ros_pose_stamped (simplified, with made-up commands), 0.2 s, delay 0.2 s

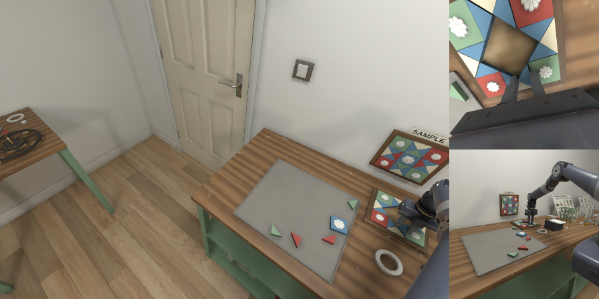R 699 -91 34, 0 0 -100, 3 -100 0, 27. Base. Camera 5 206 771, 55 46 -70, 65 -76 0
pose: {position: {x: 0.6988, y: -0.0913, z: 0.0344}, orientation: {x: 1.000, y: 0.015, z: 0.002, w: 0.001}}
gripper: {position: 0.0272}
base: {forward: 0.0000, left: 0.0000, turn_left: 0.000}

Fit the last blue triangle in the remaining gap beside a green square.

pose: {position: {x: 0.6959, y: -0.0920, z: 0.0321}, orientation: {x: 1.000, y: 0.015, z: 0.003, w: 0.001}}
gripper: {position: 0.0422}
